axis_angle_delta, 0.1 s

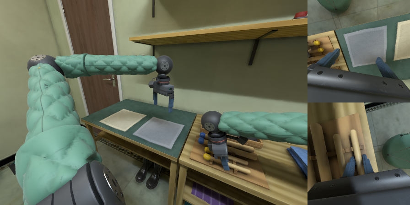R 579 181 23, 17 -37 -91, -91 -42 0, 24. L 480 499 214, 0 0 -100, 0 100 0, 110. Base. Camera 114 81 454, 55 75 -37, 80 -59 0

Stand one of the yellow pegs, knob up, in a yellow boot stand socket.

right position: 0.0 0.0 0.0; gripper: 0.0
left position: 0.0 0.0 0.0; rotation: 0.91 0.41 0.07 0.1
base: 0.0 0.0 0.0
